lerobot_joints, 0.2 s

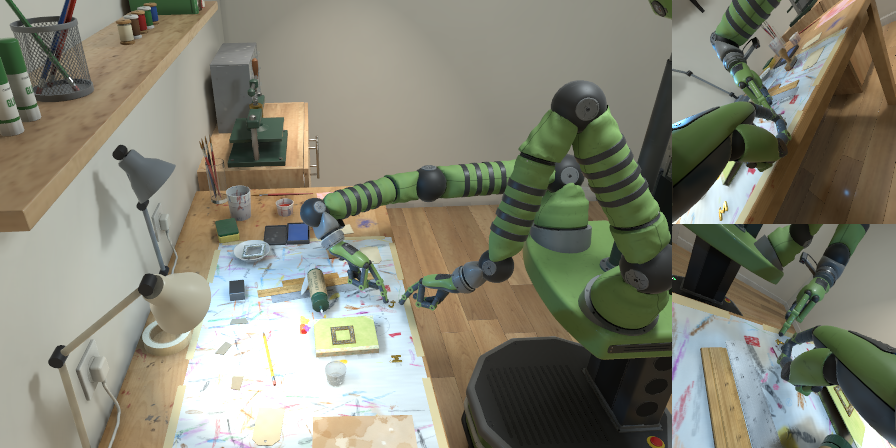R joints 5 91 77 37 -50 101 -111, 692 35 6, -4 24 -97, -81 56 17, 0, tips 35 92 109, 30 119 144, 5 30 68. L joints -53 41 -54 140 142 41 -168, 525 135 5, 24 4 -97, -78 61 -17, 0, tips 35 -91 108, 29 -119 144, 5 -30 68. Torso joints 331. Camera 791 1174 906, -3 -86 -51, -100 5 -1
{"right_j1.pos": 5.2, "right_j2.pos": 90.7, "right_j3.pos": 77.0, "right_j4.pos": 36.9, "right_j5.pos": -49.8, "right_j6.pos": 101.1, "right_j7.pos": -110.6, "right_grip.pos": 0, "right_thumb_x.pos": 34.9, "right_thumb_y.pos": 91.7, "right_thumb_z.pos": 108.6, "right_index_x.pos": 29.5, "right_index_y.pos": 119.0, "right_index_z.pos": 144.0, "right_middle_x.pos": 5.4, "right_middle_y.pos": 30.0, "right_middle_z.pos": 67.8, "left_j1.pos": -53.0, "left_j2.pos": 41.2, "left_j3.pos": -54.5, "left_j4.pos": 140.5, "left_j5.pos": 141.7, "left_j6.pos": 41.1, "left_j7.pos": -167.8, "left_grip.pos": 0, "left_thumb_x.pos": 35.1, "left_thumb_y.pos": -90.8, "left_thumb_z.pos": 108.5, "left_index_x.pos": 29.4, "left_index_y.pos": -119.2, "left_index_z.pos": 143.9, "left_middle_x.pos": 5.2, "left_middle_y.pos": -30.2, "left_middle_z.pos": 68.2, "t1.pos": 331.1}

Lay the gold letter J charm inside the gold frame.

{"right_j1.pos": 6.4, "right_j2.pos": 90.9, "right_j3.pos": 76.8, "right_j4.pos": 39.3, "right_j5.pos": -50.0, "right_j6.pos": 99.9, "right_j7.pos": -109.9, "right_grip.pos": 0, "right_thumb_x.pos": 34.9, "right_thumb_y.pos": 91.6, "right_thumb_z.pos": 108.6, "right_index_x.pos": 29.5, "right_index_y.pos": 119.4, "right_index_z.pos": 143.7, "right_middle_x.pos": 5.4, "right_middle_y.pos": 30.2, "right_middle_z.pos": 67.9, "left_j1.pos": -53.3, "left_j2.pos": 43.8, "left_j3.pos": -55.5, "left_j4.pos": 139.9, "left_j5.pos": 141.2, "left_j6.pos": 43.2, "left_j7.pos": -166.0, "left_grip.pos": 0, "left_thumb_x.pos": 35.1, "left_thumb_y.pos": -90.7, "left_thumb_z.pos": 108.6, "left_index_x.pos": 29.6, "left_index_y.pos": -119.6, "left_index_z.pos": 143.6, "left_middle_x.pos": 5.2, "left_middle_y.pos": -30.2, "left_middle_z.pos": 68.1, "t1.pos": 330.9}
